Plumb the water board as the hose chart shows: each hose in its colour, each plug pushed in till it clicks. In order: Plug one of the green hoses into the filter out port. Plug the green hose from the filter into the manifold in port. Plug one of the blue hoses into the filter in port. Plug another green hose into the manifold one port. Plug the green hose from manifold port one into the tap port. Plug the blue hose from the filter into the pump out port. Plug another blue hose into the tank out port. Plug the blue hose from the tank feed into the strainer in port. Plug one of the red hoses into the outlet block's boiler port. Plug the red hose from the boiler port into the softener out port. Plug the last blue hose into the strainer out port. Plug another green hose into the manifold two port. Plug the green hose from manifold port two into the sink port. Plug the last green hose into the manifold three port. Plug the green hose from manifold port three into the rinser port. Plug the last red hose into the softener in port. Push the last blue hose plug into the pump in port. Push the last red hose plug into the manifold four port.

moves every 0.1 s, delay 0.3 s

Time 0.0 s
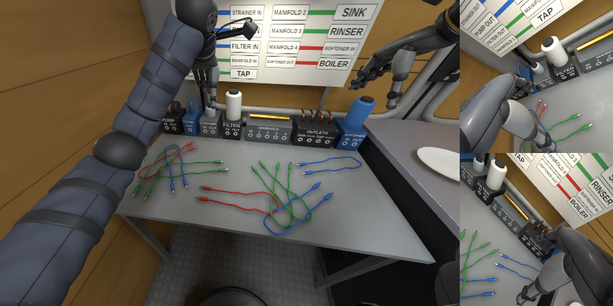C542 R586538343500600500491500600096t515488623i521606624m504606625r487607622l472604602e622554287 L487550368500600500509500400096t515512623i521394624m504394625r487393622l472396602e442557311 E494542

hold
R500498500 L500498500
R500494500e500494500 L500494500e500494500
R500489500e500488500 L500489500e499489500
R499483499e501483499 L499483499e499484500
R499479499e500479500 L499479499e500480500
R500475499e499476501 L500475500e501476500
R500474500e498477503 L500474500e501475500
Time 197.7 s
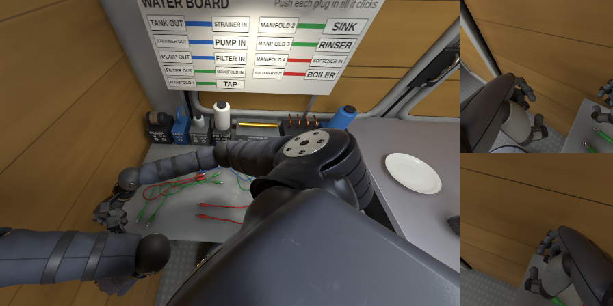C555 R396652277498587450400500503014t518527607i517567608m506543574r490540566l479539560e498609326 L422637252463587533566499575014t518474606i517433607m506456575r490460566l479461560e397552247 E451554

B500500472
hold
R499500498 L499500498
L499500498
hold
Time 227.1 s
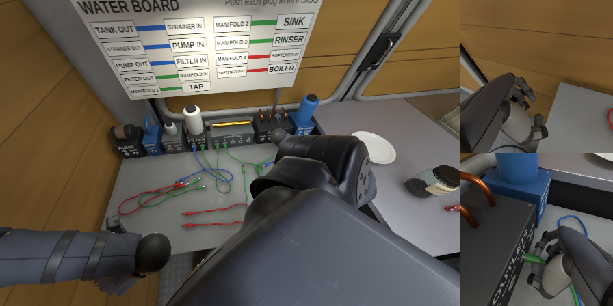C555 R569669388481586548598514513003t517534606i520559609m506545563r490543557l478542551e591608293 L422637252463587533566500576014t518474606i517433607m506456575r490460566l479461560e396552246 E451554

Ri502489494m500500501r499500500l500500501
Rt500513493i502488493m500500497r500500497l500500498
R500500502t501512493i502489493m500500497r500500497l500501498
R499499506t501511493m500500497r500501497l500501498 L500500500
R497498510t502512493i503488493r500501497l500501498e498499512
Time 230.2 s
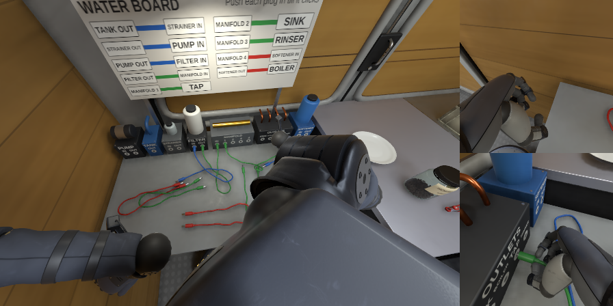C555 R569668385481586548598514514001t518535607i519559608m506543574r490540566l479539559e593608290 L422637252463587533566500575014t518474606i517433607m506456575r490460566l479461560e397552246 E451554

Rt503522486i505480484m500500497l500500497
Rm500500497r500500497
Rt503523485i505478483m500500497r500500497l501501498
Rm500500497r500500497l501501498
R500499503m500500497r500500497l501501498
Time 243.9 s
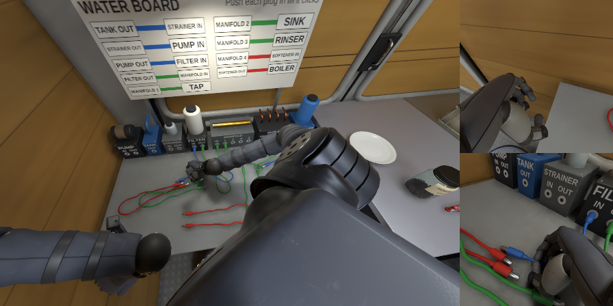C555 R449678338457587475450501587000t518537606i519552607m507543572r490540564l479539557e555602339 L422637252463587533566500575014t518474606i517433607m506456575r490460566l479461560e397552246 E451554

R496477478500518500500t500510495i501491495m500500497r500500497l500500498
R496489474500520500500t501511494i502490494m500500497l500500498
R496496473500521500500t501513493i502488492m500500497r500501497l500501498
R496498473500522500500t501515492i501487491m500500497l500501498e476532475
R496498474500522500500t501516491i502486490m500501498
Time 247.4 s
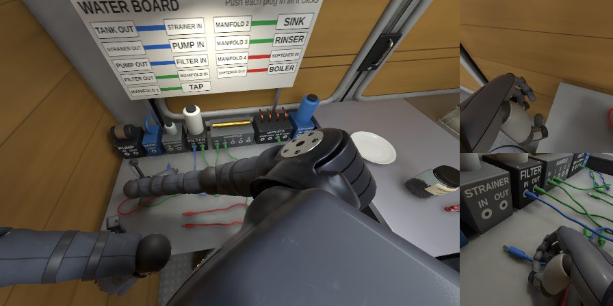C555 R424677341479587545590499543000t518537607i519552608m507545563r490543556l479542551e487615304 L422637252463587533566500575014t518474606i517433607m506456575r490460566l479461560e397552246 E451554

Ri499505500m500501504r500500502l500500504
Rt500498500l499500504
Rr500500502l499500505
Rl499501504e502500505
Rr500499501l500501501
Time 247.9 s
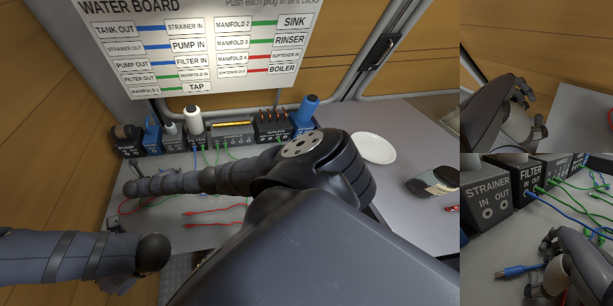C555 R424677341479587545590499543026t516519607i516576607m506543574r490541563l480539557e487615304 L422637252463587533566499575014t518474606i517433607m506456575r490460566l479461560e397552246 E451554

R500499500r500499501l500500499
R500497499t500502500i500498500l501500498e501498505
R500486500t500503499i500497499m500500499l501500498e503497510
R500473501t500502500i500498500m499500500
R500467500t501503500i501496500
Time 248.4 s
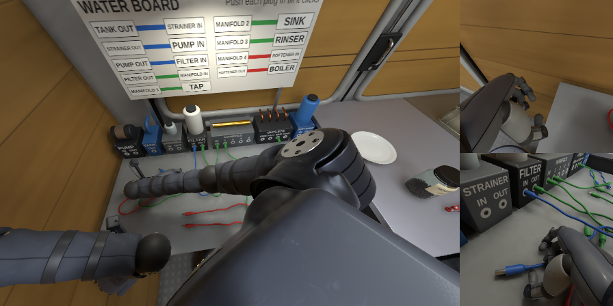C555 R424677341479587545590499543026t516518606i516576607m506544574r490540566l478539561e487615305 L422637252463587533566500575014t518474606i517433607m506456575r490460566l479461560e397552246 E451554

R500469500i501496501
R500481500i500496500m501500500
R500494500t500503500i500497500
Rt500503500i500498500
R500500500t499500500
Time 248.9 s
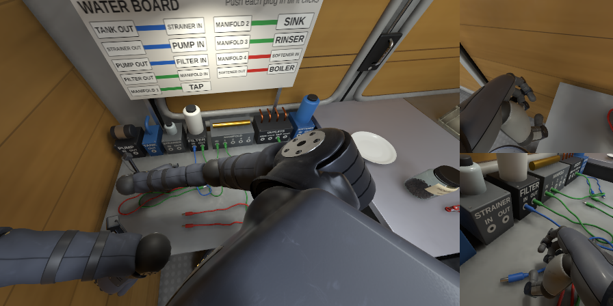C555 R424664341479587545590500544020t517522606i517571607m505544574r490540566l479539560e489614310 L422637252463587533566500576014t518474606i517433607m506456575r490460566l479461560e397552246 E451554

Rt500505499i501493498m500500498r500501498l500500499
Rt500501500i500498500m499500500r500501500l500499500
R501500500500499500500i500501500r500500501
R505497500500495500500m500500501l500500501
R511493500500489500500
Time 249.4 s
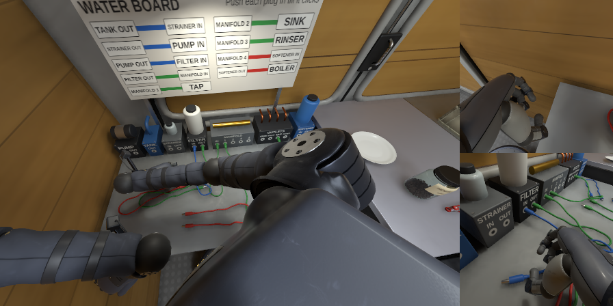C555 R424662341479587545590499543014t517526606i517566607m507544574r490540566l479539559e490614311 L422637252463587533566500576014t518474606i517433607m506456575r490460566l479461560e397552246 E451554

R518490499500481500500e538507525
R524487499500476500500e548507527
R527486499500473500500e554506524
R527485499500472500500
R528484500500473500500
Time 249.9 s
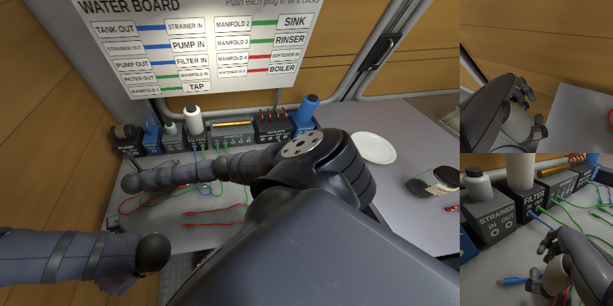C555 R429660341471587541581499558014t517526606i517567607m506544574r490540566l479539560e500616317 L422637252463587533566499575014t518474606i517433607m506456575r490460566l479461560e397552246 E451554

R530485501500473500500
R537485504500472500500
R545485505500472500500e572460530
R551485507500474500500e576446527
R554485509499475500500
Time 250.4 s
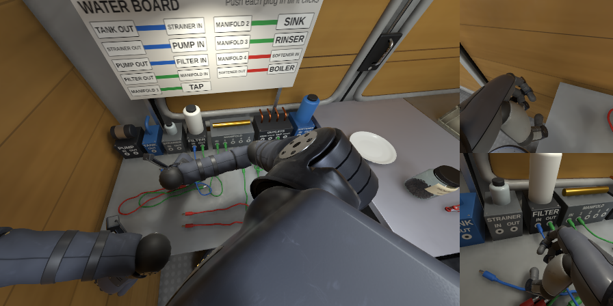C555 R446651340454587519536499593014t517526606i517567607m506544574r490540566l479539560e538610335 L422637252463587533566499575014t518474606i517433607m506456575r490460566l479461560e397552246 E451554

R555486509499475500500
R554485510500475501500
R553485510500476501500
R550486509500477500500
R540489507499481500500
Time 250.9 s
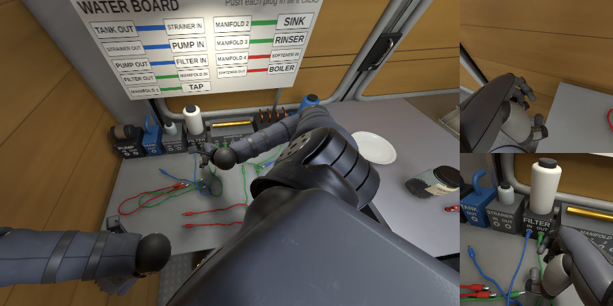C555 R474643343451587494487499599014t517526606i517567607m506544574r490540566l479539560e578572343 L422637252463587533566500575014t518474606i517433607m506456575r490460566l479461560e397552246 E451554

R529493506499487500500e512458487
R516497505500493499500
R506499502
hold
hold
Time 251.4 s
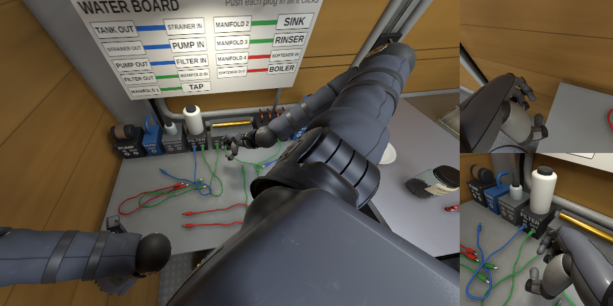C555 R496637346455587478455500590014t517526606i517567607m506544574r490540566l479539560e588543338 L422637252463587533566500576014t518474606i517433607m506456575r490460566l479461560e397552246 E451554

hold
hold
L502501501502499499500
L505502504505497498500
L508503506508496498500
L510503507510495497500e499511498
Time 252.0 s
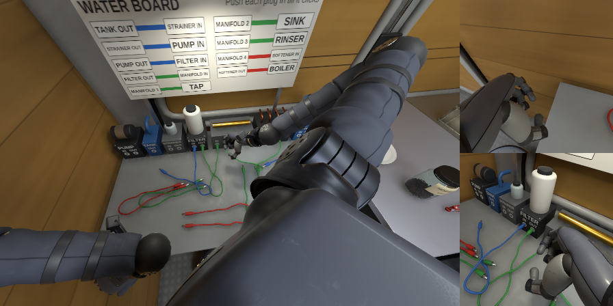C555 R497636346456587477454500589014t517526606i517567607m506544574r490540566l479539560e588541337 L422637252463587533565499576014t518474606i517433607m506456575r490460566l479461560e397552246 E451554

L512503509512493496500e498512497
L514504511514491495500e500514498
L517504513517489494500e499517497
L519504514519486492500e499518496
L520503514520484491500e499519495
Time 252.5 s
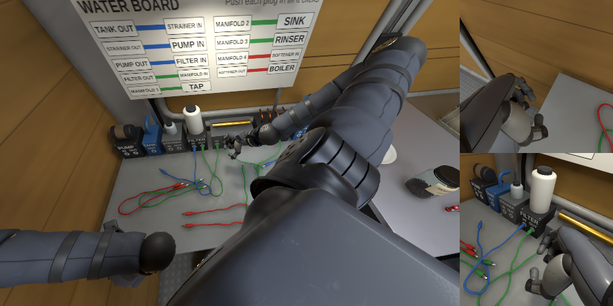C555 R497637346456587477454500589014t517526606i517567607m506544574r490540566l479539560e588541337 L428639258463581546555478581014t518474606i517433607m506456575r490460566l479461560e396558245 E451554

L521502515521482490500e499521494
L521501516522479489500e500522494
L521500517523476487500e501525492
L522499517524473486500e501527491
L521499517524471485500e503527491
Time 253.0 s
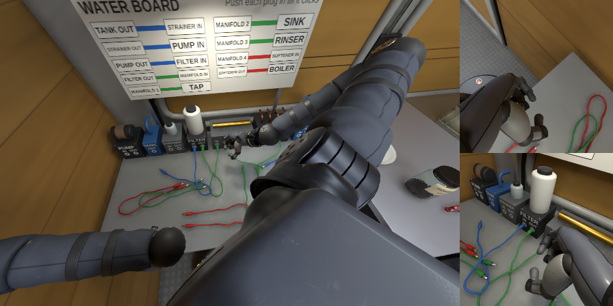C555 R497637346456587477454500589014t517526606i517567607m506544574r490540566l479539560e588541337 L439640267458566562520440577014t518474606i517433607m506456575r490460566l479461560e396569243 E451554

L520498517523468483500e503527489
L518496516522465481500e504528487
L517496516522463480500
L515496516522461479500
L512495516521459478500
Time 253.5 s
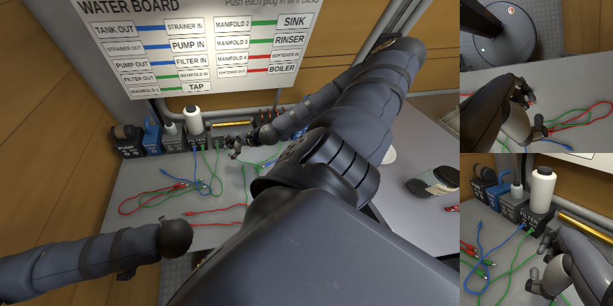C555 R497637346456587477454500589014t517526606i517567607m506544574r490540566l479539560e588541337 L449639275441555559466417544014t518474606i517433607m506456575r490460566l479461560e398582239 E451554

L508495516519458477500
L505496516518457476500
L503496515518456476500
L499497514517456476500e512525480
L495498514516456476500e511523480
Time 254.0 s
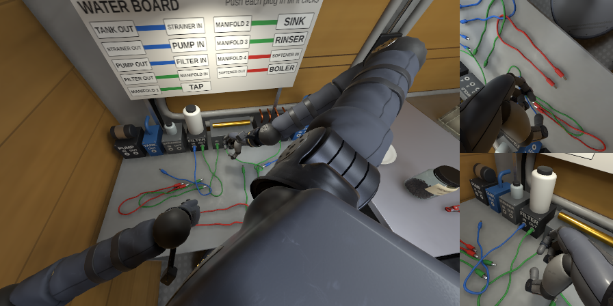C555 R497637346456587477454500589014t517526606i517567607m506544574r490540566l479539560e588541337 L455636283430566528428438468014t518474606i517433607m506456575r490460566l479461560e402598230 E451554

L491498514515455476500e513523479
L487499513515456476500e515522478
L484500511515457477500e515520477
L481501508514457479500e515519477
L477503506514458480500e516517477
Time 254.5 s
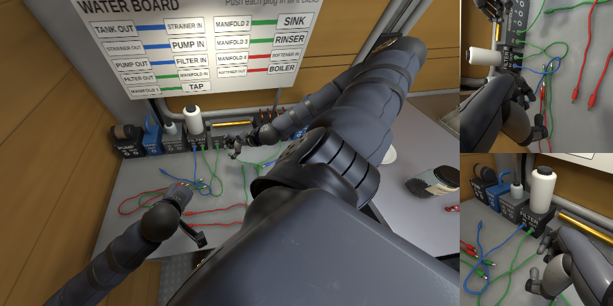C555 R497637346456587477454500589014t517526606i517567607m506544574r490540566l479539560e588541337 L454636290457590500469485406014t518474606i517433607m506456575r490460566l479461560e408612219 E451554

L474504504514460481500e515515477
L472505501513462483500e515514478
L471505499512464485500e515512479
L471506496512466487500e515510480
L471507493512468489500e514509480
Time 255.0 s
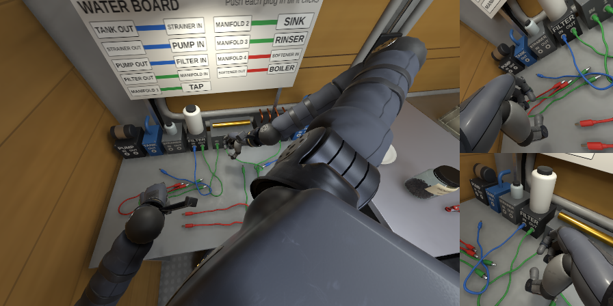C555 R497637346456587477454500589014t517526606i517567607m506544574r490540566l479539560e588541337 L443638294495600507546508412014t518474606i517433607m506456575r490460566l479461560e417622206 E451554

R500500500 L472507491511470490500e513508482
L473506490511472492500e512506484
L475506489510475494500e511505485
L477506488508478495500e510504486
L479505488507481496500e509503488
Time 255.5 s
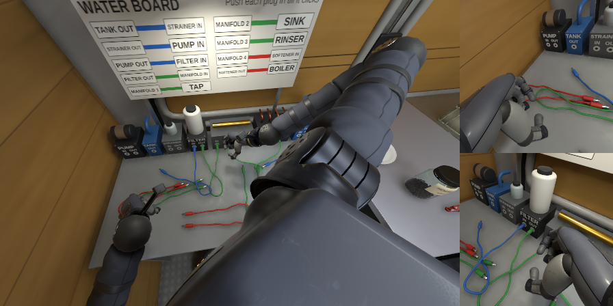C555 R497637346456587477454500589014t517526606i517567607m506544574r490540566l479539560e588541337 L426641291507594533592506462014t518474606i517433607m506456575r490460566l479461560e426628193 E451554

L482505489507483497500e508503490
L486504491506486498500e507503492
L489503492504489498500e505501494
L491502494503492499500
L494501496502495500500
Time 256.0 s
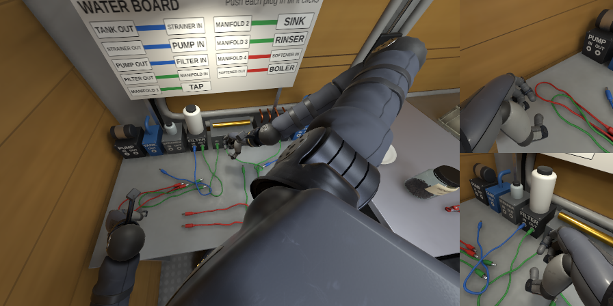C555 R497637346456587477454500589014t517526606i517567607m506544574r490540566l479539560e588541337 L415644286501589546600502495014t518474606i517433607m506456575r490460566l479461560e430629187 E451554

L498501498
hold
hold
B500500497
B500500487
B500500474
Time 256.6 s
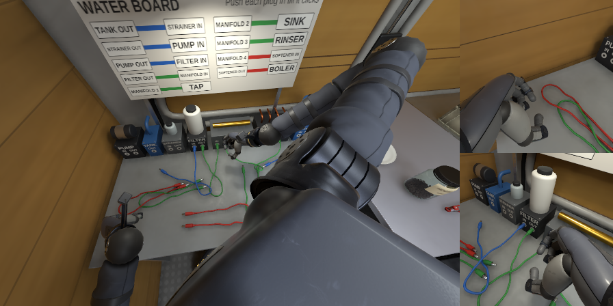C555 R497637346456587477454500589014t517526606i517567607m506544574r490540566l479539560e588541337 L412644284497587550600500506014t518474606i517433607m506456575r490460566l479461560e432630185 E451554

R501500500 B500500461
B500500450
R502500500 L501500501 B500500440
B500500433
B500500429
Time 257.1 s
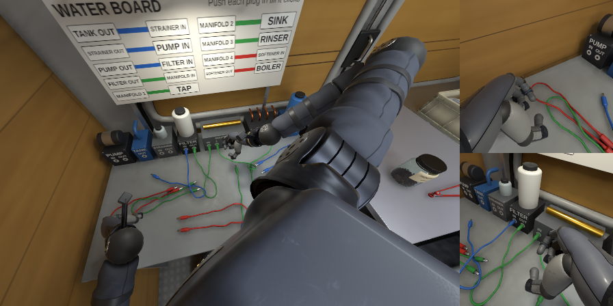C555 R497637346457587477454500589014t517526606i517567607m506544574r490540566l479539560e586541338 L412645284497587550600500505014t518474606i517433607m506456575r490460566l479461560e433630184 E451554

B500500427
B500500427
B500500430
B500500435
B500500443
